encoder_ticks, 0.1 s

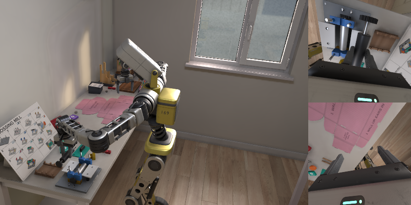R joints 71 86 -62 122 94 -99 81, 330 -369 232, -1 0 -100, -71 -70 1, 104. L joints 73 73 -79 105 83 -85 -57, 408 363 137, 0 0 -100, 100 0 0, 31. Torso joints 446. Base. Camera -282 1430 1072, 19 -88 -44, -97 -24 6
2854,3030,1347,3433,3118,923,2966,104,2874,2874,1145,3245,2998,1075,1395,31,446,0,0,2048

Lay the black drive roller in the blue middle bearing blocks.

2854,3031,1346,3433,3118,924,2966,104,2868,2954,1159,3364,3009,1064,1440,20,446,0,0,2048
